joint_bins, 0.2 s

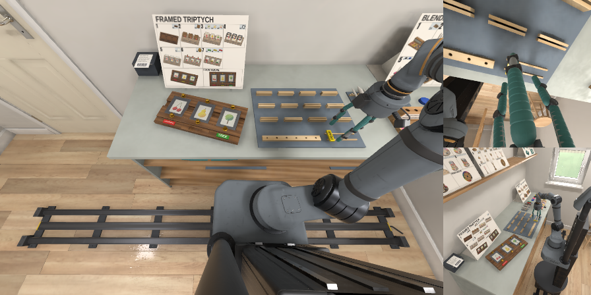R joints 82 -52 11 99 -23 84 -116, 360 -311 62, 0 1 -100, 88 -48 0, 77. Torso joints 550. Base. Camera 4 170 564, 47 1 -89, 3 -100 0

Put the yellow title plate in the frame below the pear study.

128 128 129 128 128 127 128 154 128 128 128 128
